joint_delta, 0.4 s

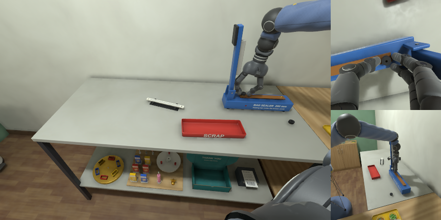R joints -16 113 2 98 -69 22 63, 601 -748 104, 3 5 -100, 73 69 6, 26, tips 0 -25 177, 15 25 178, -15 23 178. Torso joints 566. Camera 130 -45 590, 69 -32 -65, -42 -91 -1

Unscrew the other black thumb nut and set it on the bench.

R493473538499462477824476t500506499i500492500m500491500
